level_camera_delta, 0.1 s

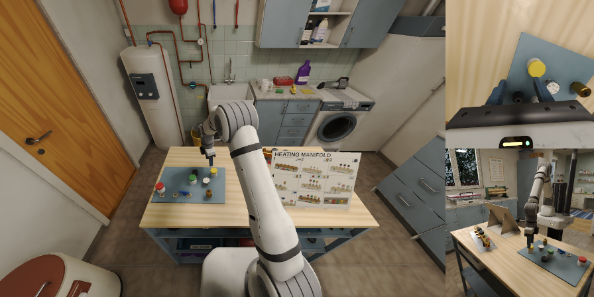R -81 652 614, 0 100 0, 39 0 -92, 55. Base. Head 0 42. Camera 753, 0 67 74, 100 0 0

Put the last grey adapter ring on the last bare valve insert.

R447508486500474500500 B500500500
